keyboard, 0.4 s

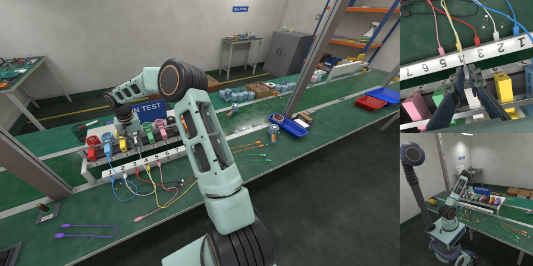R -314 558 510, 0 100 0, -91 0 -42, 11. Base. Camera 716, 0 67 74, 100 0 0

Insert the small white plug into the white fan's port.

> a2 r1 w9 x11
